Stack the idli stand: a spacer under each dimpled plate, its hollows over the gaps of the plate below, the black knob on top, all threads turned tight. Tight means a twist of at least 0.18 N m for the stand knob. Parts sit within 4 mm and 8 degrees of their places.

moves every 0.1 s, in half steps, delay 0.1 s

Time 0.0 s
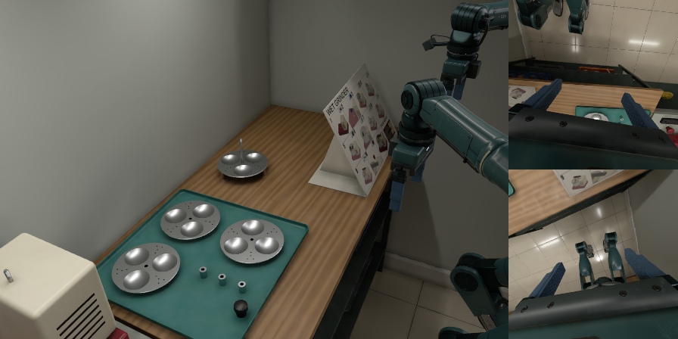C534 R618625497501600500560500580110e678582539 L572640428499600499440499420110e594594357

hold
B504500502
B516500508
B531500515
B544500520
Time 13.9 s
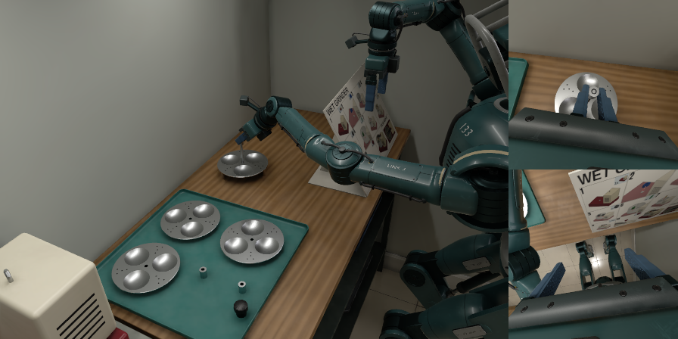C534 R574625511501600500548500588110e628582562 L478675552443570542559500581017e547643465

L500568500
L500564500
L500548500
L502530501500500500521
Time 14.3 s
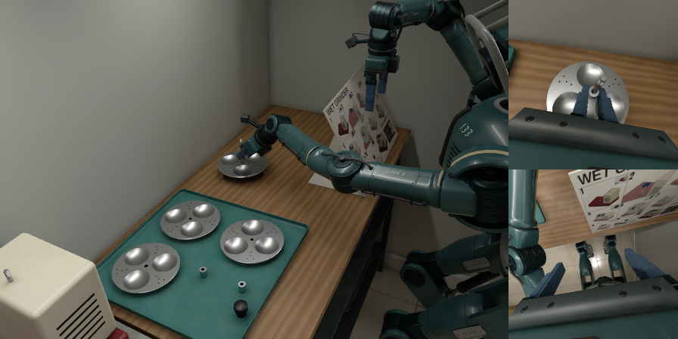C534 R574625511501600500548500588110e628582562 L478689552443570542559500581017e548649465

L502512501
hold
hold
hold
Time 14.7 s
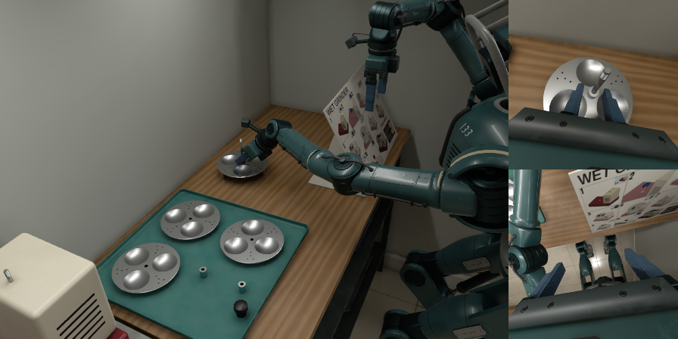C534 R574625511501600500548500588110e628582562 L478691552442570542559500581038e549651465

hold
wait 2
L509488492
L520474484500500500534
L526458462503498497500
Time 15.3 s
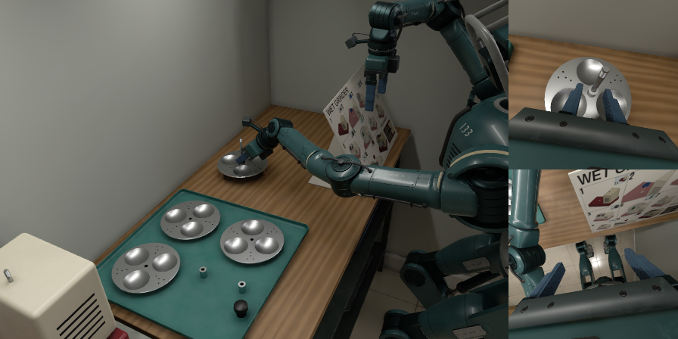C534 R574625511501600500548500588110e628582562 L480690551442570542559500581038e548651463

L526448441508494496500
L506456422517488493500
L480472409525482488500
L463482403528480486500
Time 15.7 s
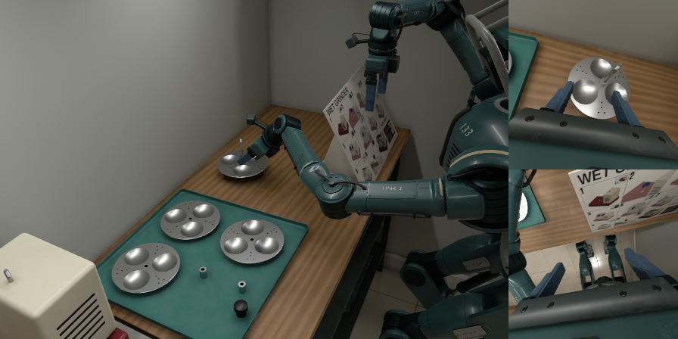C534 R574625511501600500548500588110e628582562 L482680535442568545551487585072e537654440

L462486402528480486500
L462488402528480486500
L461488404528480486500
L461490404528480486500
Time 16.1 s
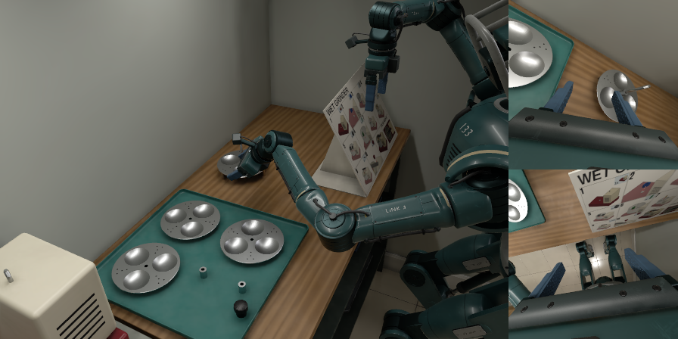C534 R574625511501600500548500588110e628582562 L475677516442564550538467586072e536657423

L461492404527478488500
L461494404527478488500
L463496405527480488500e518502424
L463496405529480489500
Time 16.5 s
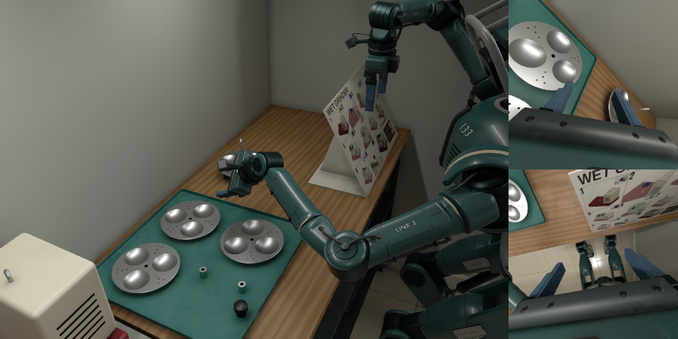C534 R574625511501600500548500588110e628582562 L466675495439559554520446582072e538660405

L461498404530480487500
L461500404528480486500
L461500404527480488500
L461500404527480488500
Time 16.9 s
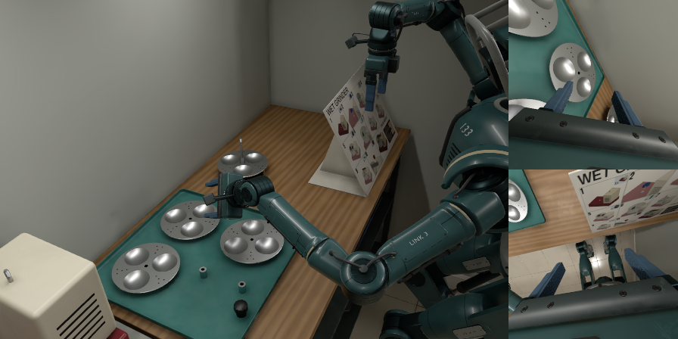C534 R574625511501600500548500588110e628582562 L458675473436552557502428569072e543661390

L461502404528478486500
L462504402528478486500
L462506402527480488500
L460508402527480488500
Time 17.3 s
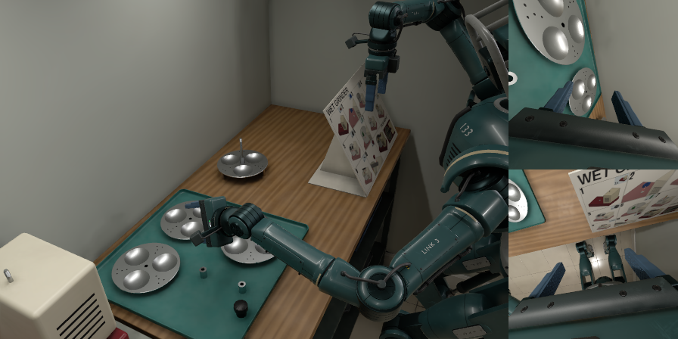C534 R574625511501600500548500588110e628582562 L449676452432546557485415551072e548660381

L462510402527480488500
L463516409525482489500
L468520421522484491500
L479522450515488493500
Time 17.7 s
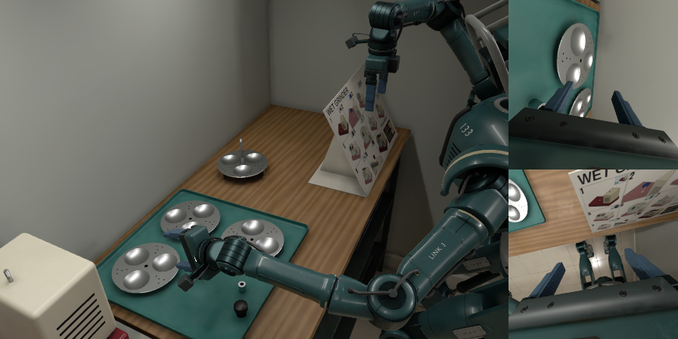C534 R574625511501600500548500588110e628582562 L441678431428541556471409530072e552661376

L493520478
L498512495
hold
L500502500
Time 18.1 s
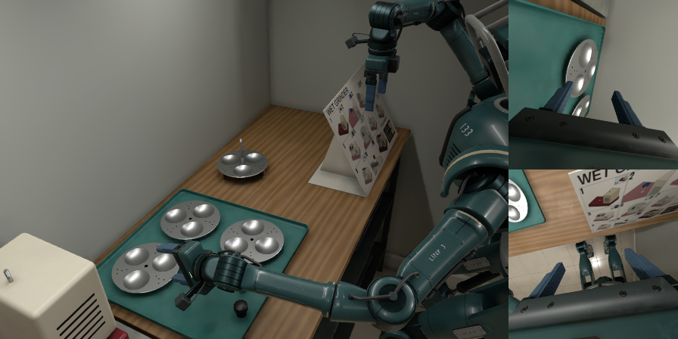C534 R574625511501600500548500588110e628582562 L439681427427540555468408524072e552663377

hold
L500500500
hold
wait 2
L496514505501498498500
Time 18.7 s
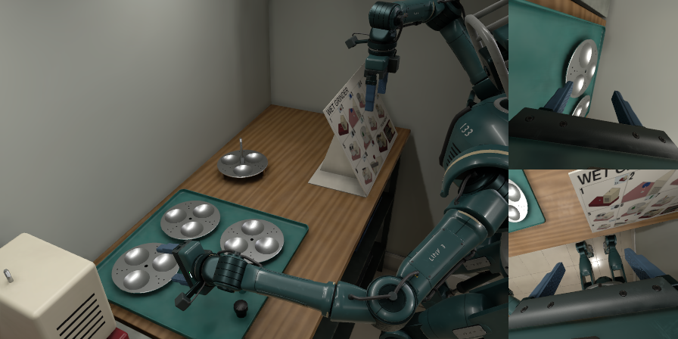C534 R574625511501600500548500588110e628582562 L439682427427540555468408525072e552663377

L490526511
L487534513
L485534512
L486526510
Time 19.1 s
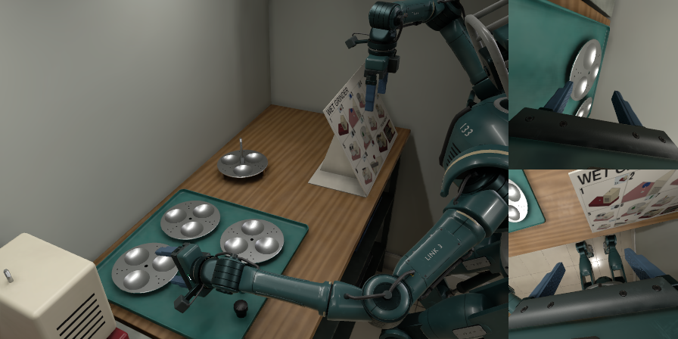C534 R574625511501600500548500588110e628582562 L437687429427541555467409524072e550666382

L488516511
L489506509
L489502507
L489504507
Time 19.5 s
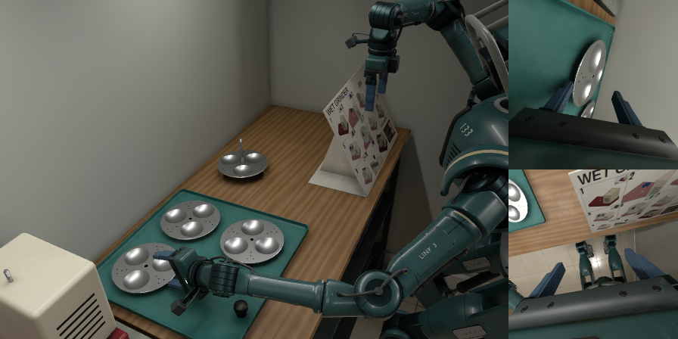C534 R574625511501600500548500588110e628582562 L435690431427540555467409524072e549667385

L489504507
L494504506
hold
hold
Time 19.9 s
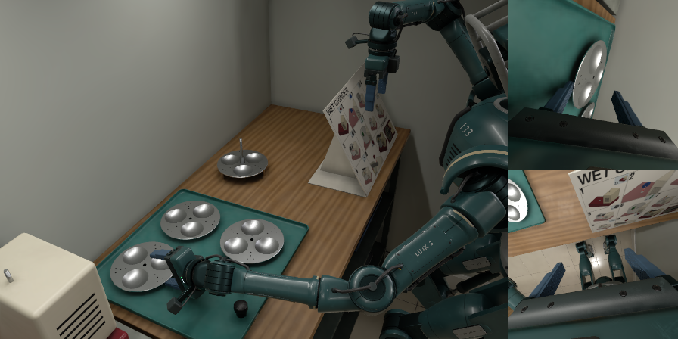C534 R574625511501600500548500588110e628582562 L433691432427541555467409524072e547667389

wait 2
L500500500500500500460
L500500500500500500460
L500500500500500500460
L500498500500500500460
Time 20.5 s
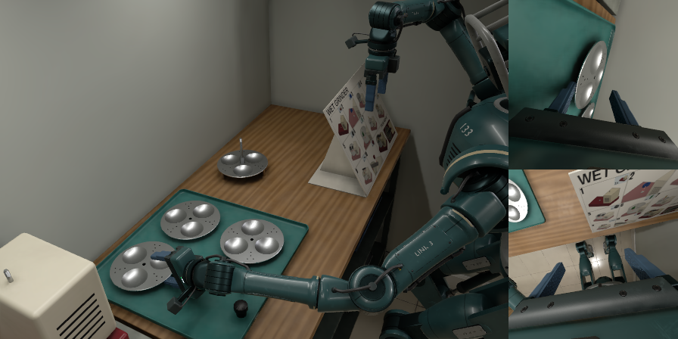C534 R574625511501600500548500588110e628582562 L433691432427541554467409524054e547667389

L500498500500500500460
L500500500500500500460
L500500500500500500464
hold
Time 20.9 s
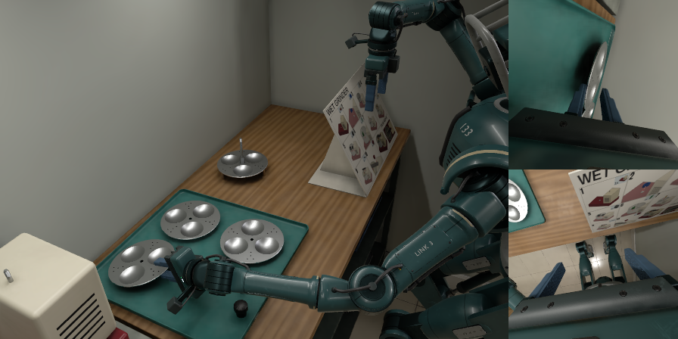C534 R574625511501600500548500588110e628582562 L433691432427541554467409524023e547667388

hold
hold
hold
hold
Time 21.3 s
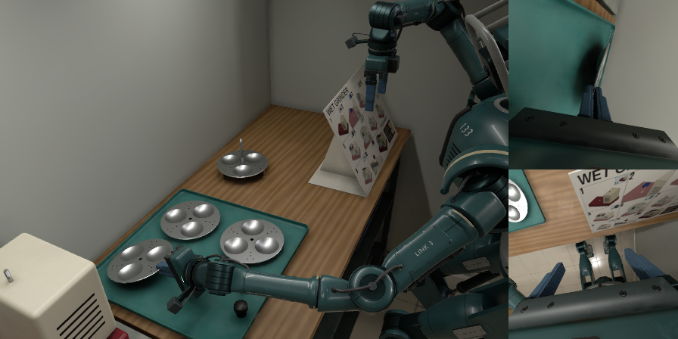C534 R574625511501600500548500588110e628582562 L433691432427540555468409524003e547667389

L501492498
L501476498
L502452505
L509426518500502500500
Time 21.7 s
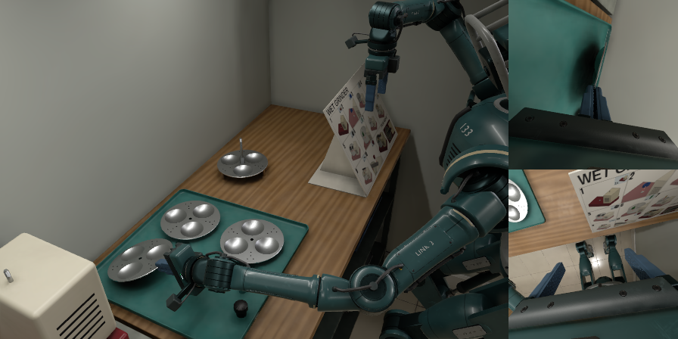C534 R574625511501600500548500588110e628582562 L433687432426540555467408524003e547666388

L518412534502506501500
L528412554505512504500
L534424573507514504500
L539436583507516504500
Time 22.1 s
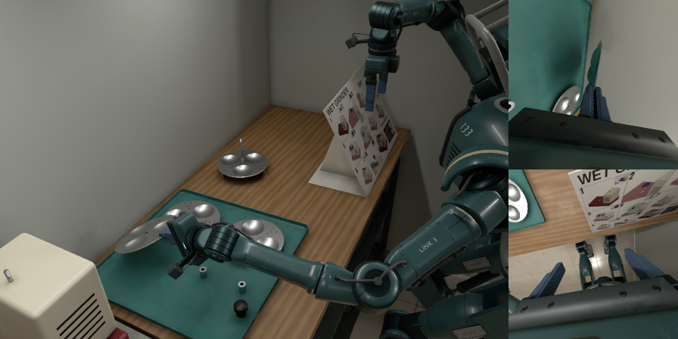C534 R574625511501600500548500588110e628582562 L437669441429539559470408524002e546660384

L544446589507518504500
L547452592507520504500
L548458595507520504500
L549462597509518505500
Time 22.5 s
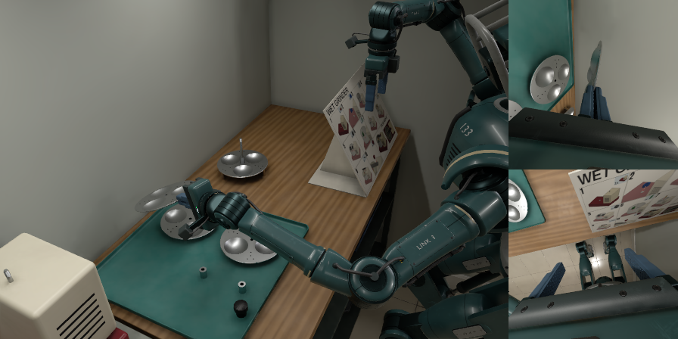C534 R574625511501600500548500588110e628582562 L447658461437534570476406524002e545658385

L549470599509518505500
L550478600509520505500
L550484600509520505500
L551490598509520505500
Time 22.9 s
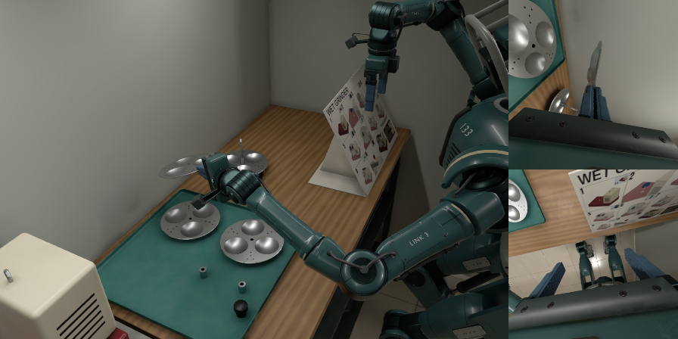C534 R574625511501600500548500588110e628582562 L458652483447528580482404521002e542660392

L551496598506520506500
L549502597506520506500
L549508597509518505500
L550516595509518505500
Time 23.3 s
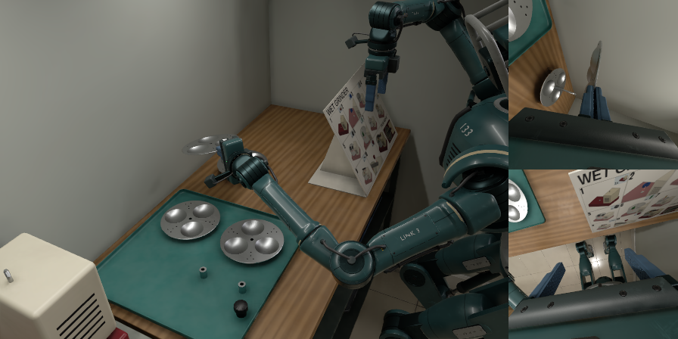C534 R574625511501600500548500588110e628582562 L469652505459521589489402518002e540663402

L550524593507518504500
L549526593507518504500
L544532583507516504500
L535542565506514502500
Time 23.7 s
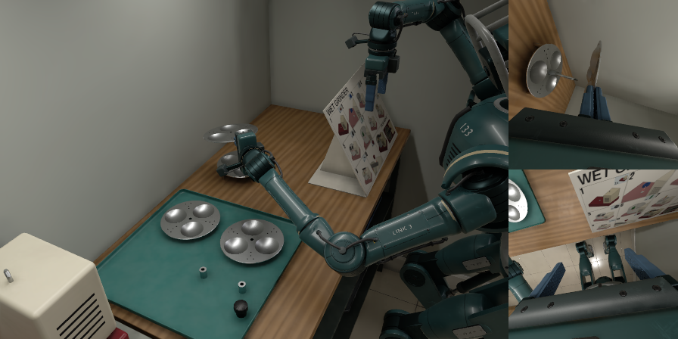C534 R574625511501600500548500588110e628582562 L480657525471515595495401514002e540669415

L524542542504508501500
L511530518502504501500
L503518503
hold
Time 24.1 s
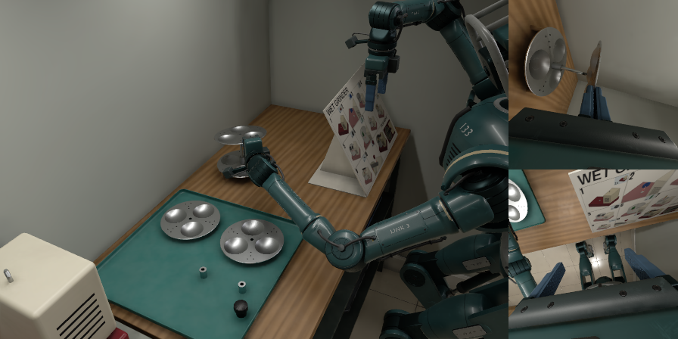C534 R574625511501600500548500588110e628582562 L484665533476513596496401513002e543674423

hold
L500500500
hold
L500500500502500501500
hold
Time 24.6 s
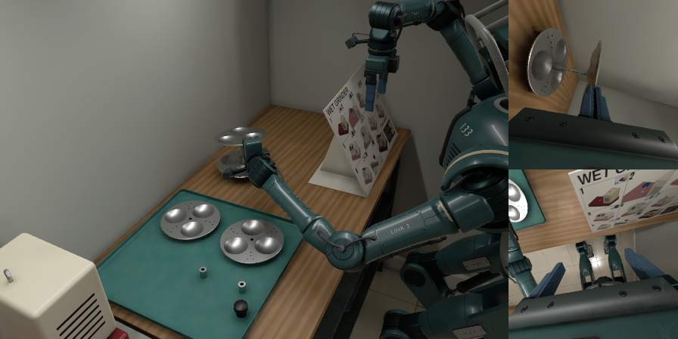C534 R574625511501600500548500588110e628582562 L484666533477513596496401513002e543675423

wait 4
L503498499
hold
hold
hold
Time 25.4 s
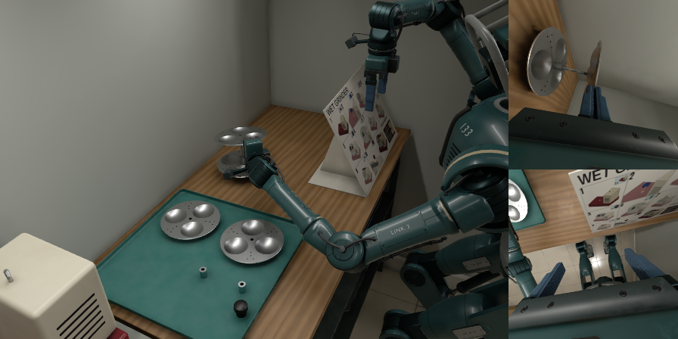C534 R574625511501600500548500588110e628582562 L484666533477513596496401512002e543675423

L500506500
L500514500501498503500
L500516500
L500514500
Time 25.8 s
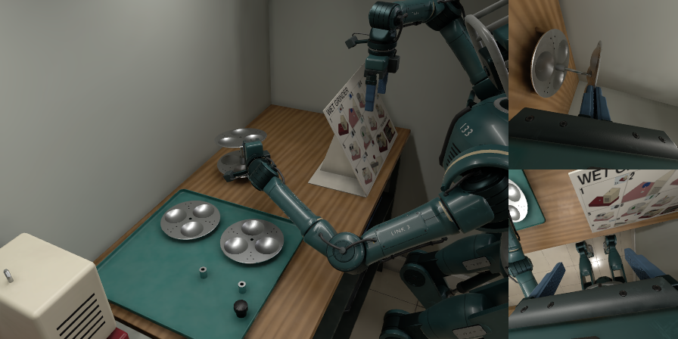C534 R574625511501600500548500588110e628582562 L484668533476512596497401512002e544676423

L500508500
hold
hold
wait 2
L500510500
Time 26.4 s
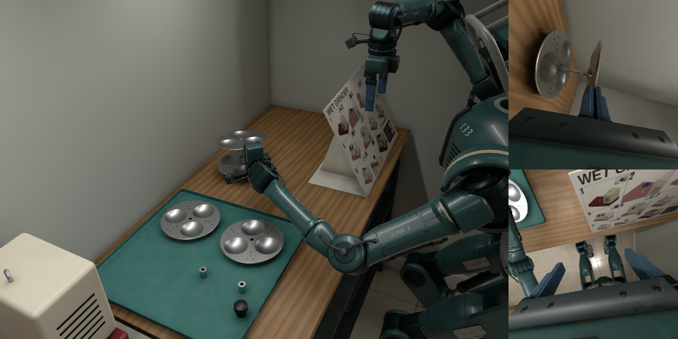C534 R574625511501600500548500588110e628582562 L484669533476512596497401512002e544677423

L500524500
L500538500
L498546499500500500500
L500548500
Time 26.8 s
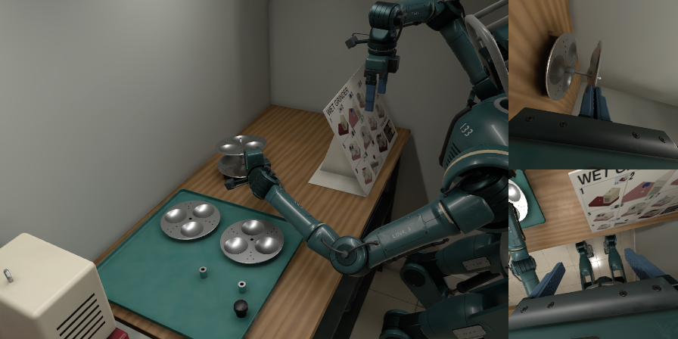C534 R574625511501600500548500588110e628582562 L484675533476512596497401512002e546679424

L500544500
L501534498
L500522500500500500515
L500516500
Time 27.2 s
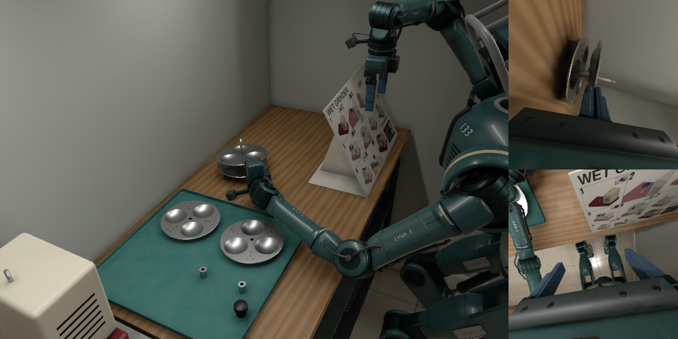C534 R574625511501600500548500588110e628582562 L484684533476512596497401512003e549683425

L500514500
L500512500
L502510501
hold
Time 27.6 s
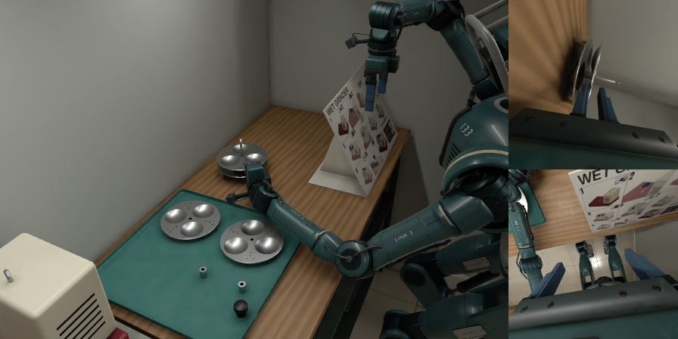C534 R574625511501600500548500588110e628582562 L484687533476512596497401512017e550685426

L500502500
hold
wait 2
L503500484
L507498467500500500520
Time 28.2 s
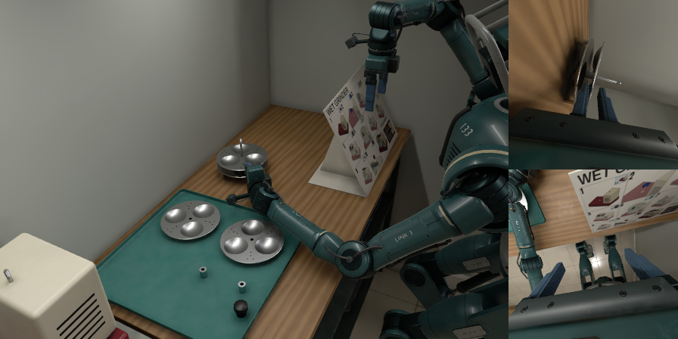C534 R574625511501600500548500588110e628582562 L484687533476512596497401512017e550685426

L509494448497500503500
L507486437492500506500
L497474427485502514500
L488464424478502520500
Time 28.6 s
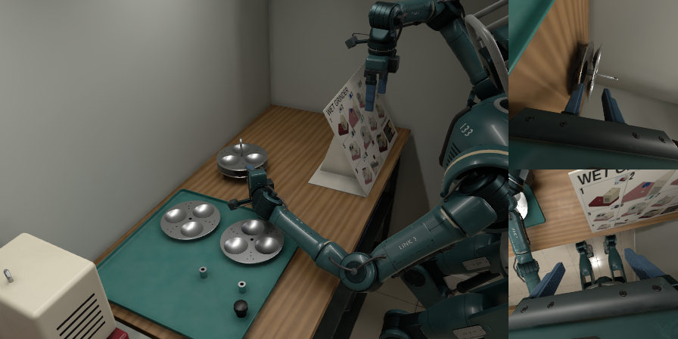C534 R574625511501600500548500588110e628582562 L486686523475515596499401515037e550685415

L484462425476502521500
L483468426473500523500
L482472428473500524500
L480476428473502523500
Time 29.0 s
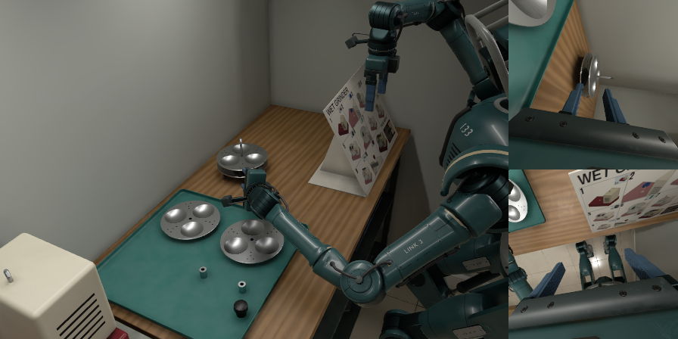C534 R574625511501600500548500588110e628582562 L483678506472528592515407533037e547675399

L480478428475502523500
L480482428475500523500
L480488428473500523500
L481494426473502523500
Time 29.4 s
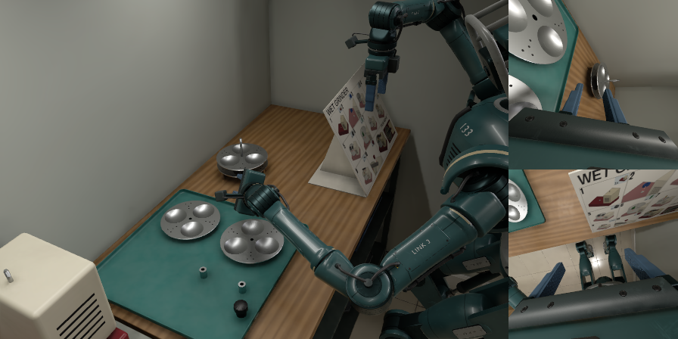C534 R574625511501600500548500588110e628582562 L479674490466540585531419550037e547667388

L481498426473502523500
L478500427473500524500
L478506427475500525500
L480510428475500523500
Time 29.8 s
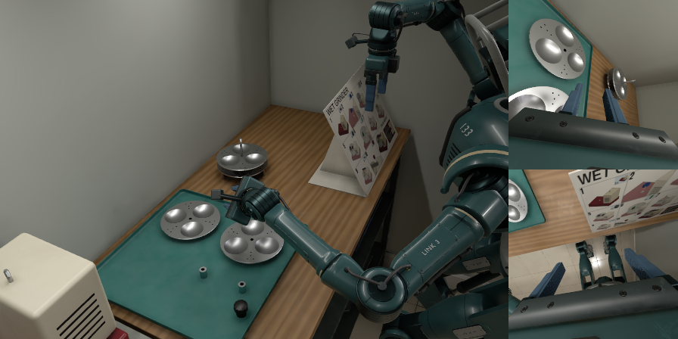C534 R574625511501600500548500588110e628582562 L474673473459550576544438565037e549660380

L481514426473500523500
L481518426473502523500
L479524425473502523500
L479528425473500523500
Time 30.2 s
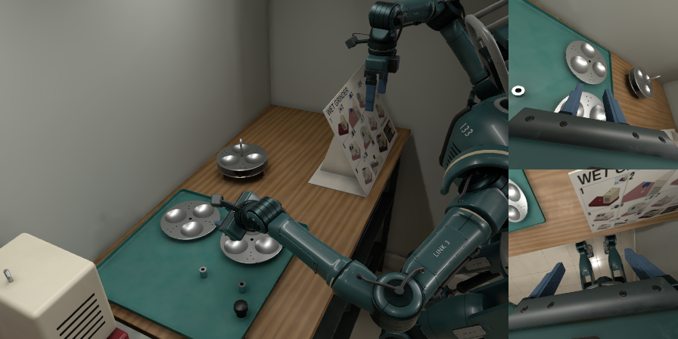C534 R574625511501600500548500588110e628582562 L470676457450556566554461575037e554656372

L479532425475500523500
L480536428475500523500
L481542432476500521500
L483544444480500516500
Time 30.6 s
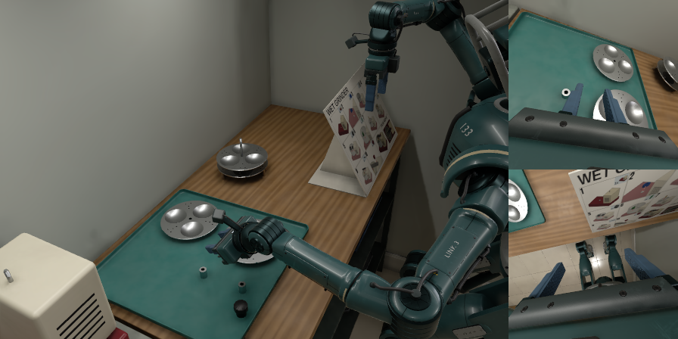C534 R574625511501600500548500588110e628582562 L465684438438558553559490580037e560652364

L491536465488500511500
L496524486
L499512496499500502500
hold
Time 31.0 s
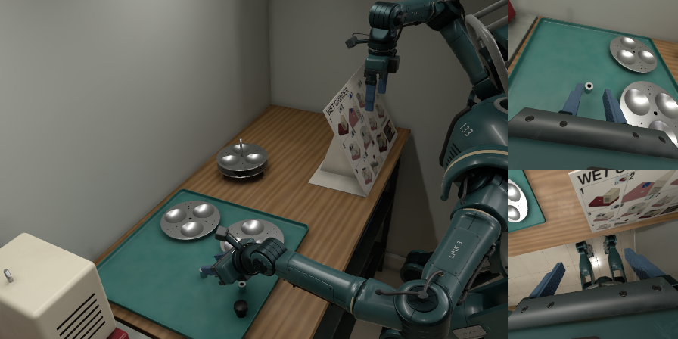C534 R574625511501600500548500588110e628582562 L463690432435558549560500580037e561652363

hold
hold
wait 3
L490510503
L481522506
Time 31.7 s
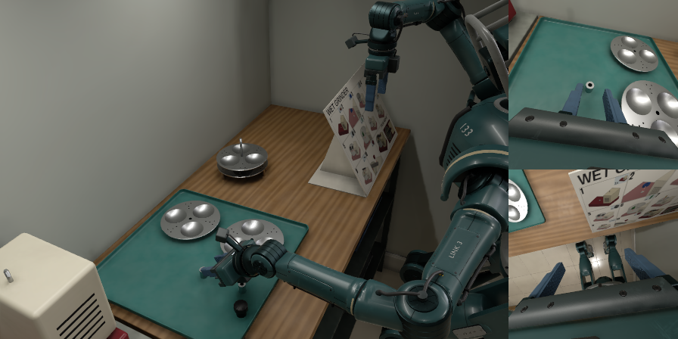C534 R574625511501600500548500588110e628582562 L463691432434558549560500580037e561652363

L478530509
L477530511500498500500
L480522510
L487514508
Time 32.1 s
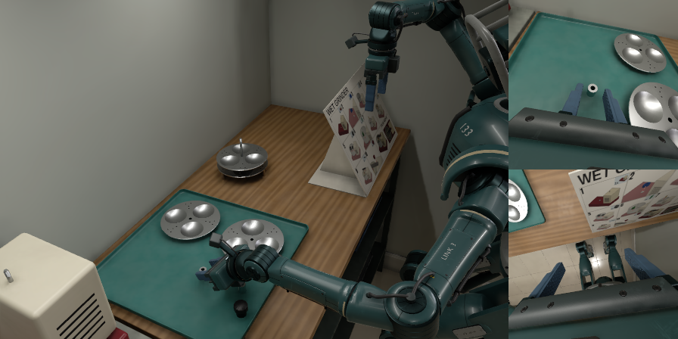C534 R574625511501600500548500588110e628582562 L458696434434558549560500580037e558657367

L492508504
hold
hold
L500498500500500500462
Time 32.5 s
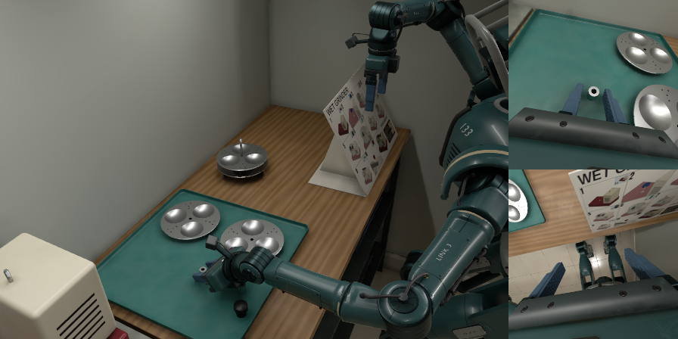C534 R574625511501600500548500588110e628582562 L456699435434558548559500580037e557659370

hold
hold
hold
hold
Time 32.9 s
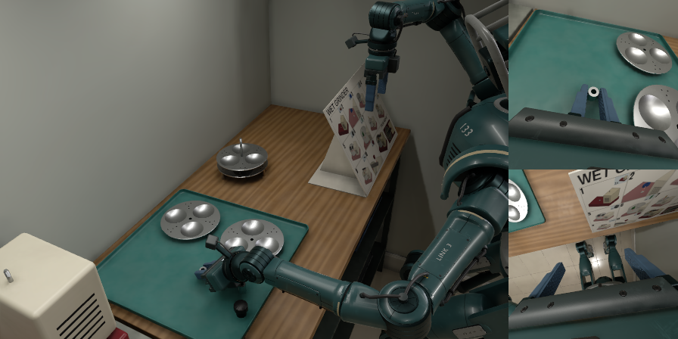C534 R574625511501600500548500588110e628582562 L456698435434558549559500580017e557659370

hold
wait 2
L500484500
L501464503
L504438512500502500500
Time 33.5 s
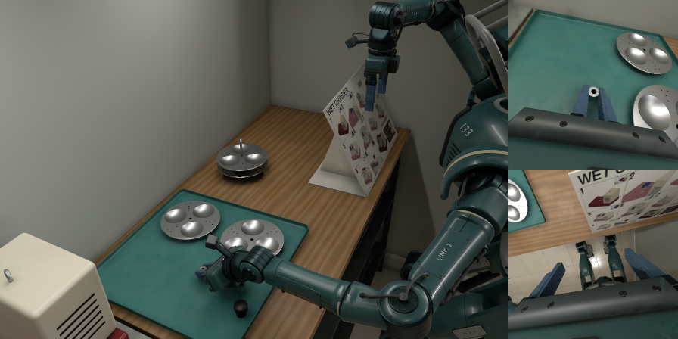C534 R574625511501600500548500588110e628582562 L456697435434558548559500580017e557659369

L507422528500504500500
L512422553500508500500
L516434577500510500500
L519450593500512500500
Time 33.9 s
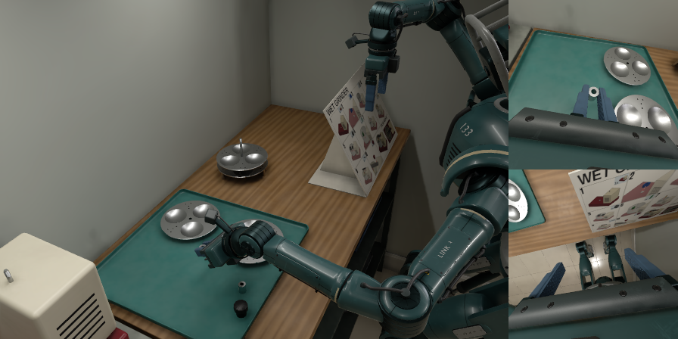C534 R574625511501600500548500588110e628582562 L458682441436558551562500579017e555656370

L521460600500514500500
L521466600500514500500
L523468601500514500500
L522472603500514500500
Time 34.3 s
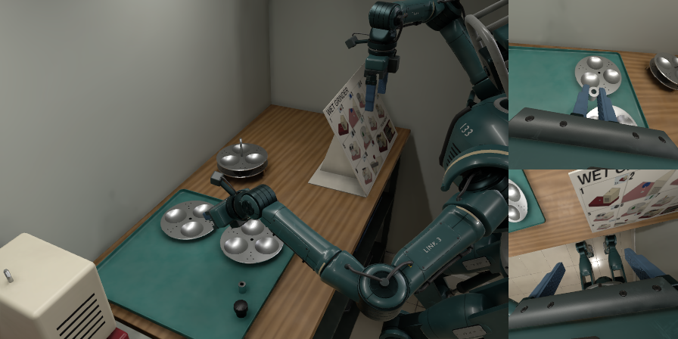C534 R574625511501600500548500588110e628582562 L462672462441558556569500572017e548658381

L521474605500514500500
L522476603500514500500
L524478603500514500500
L522480603502514501500
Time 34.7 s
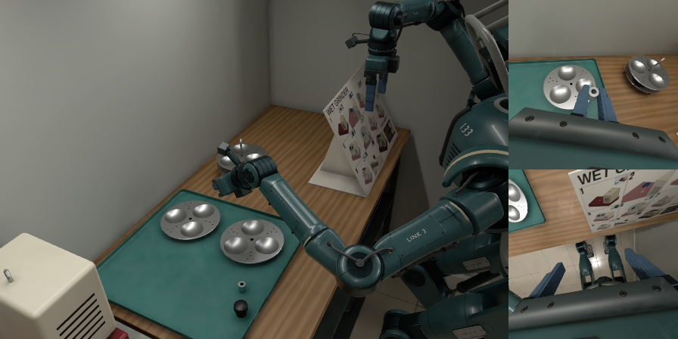C534 R574625511501600500548500588110e628582562 L468666488448558563578500563017e539658400

L524484603502514501500
L524486603500512500500
L522488603500512500500
L522490603500514500500
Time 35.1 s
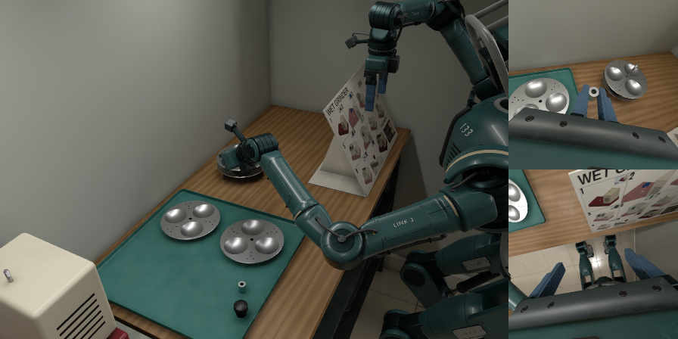C534 R574625511501600500548500588110e628582562 L472663508454558567583500556017e536657413

L524492603500514500500
L524494603500514500500
L523496601502514501500
L520504591502512501500
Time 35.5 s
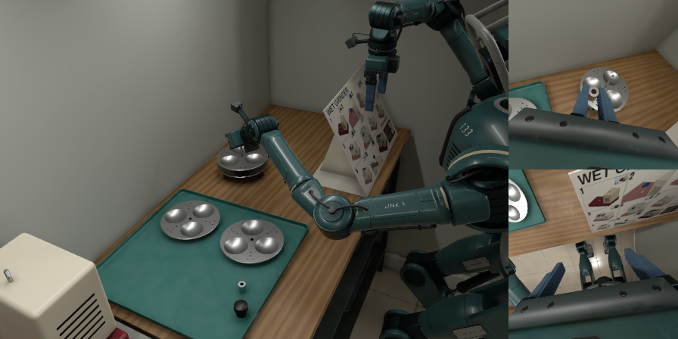C534 R574625511501600500548500588110e628582562 L477661531462558572588500547017e536654432

L516512575500510500500
L510516544
L505518516
L499512502
